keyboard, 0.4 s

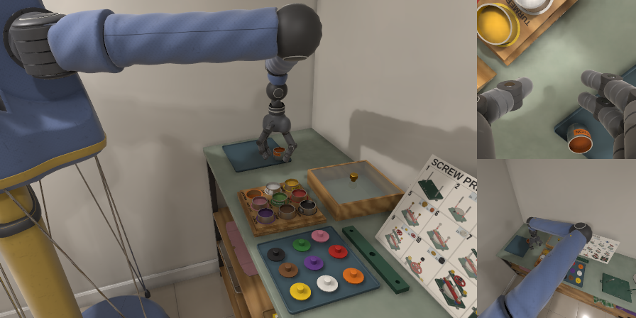R 113 636 1195, -1 100 1, -86 -1 51, 57, tips 0 -41 177, 15 39 178, -15 39 178. Camera 749, -3 47 88, 100 6 0

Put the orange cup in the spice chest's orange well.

> d17 r7 w94
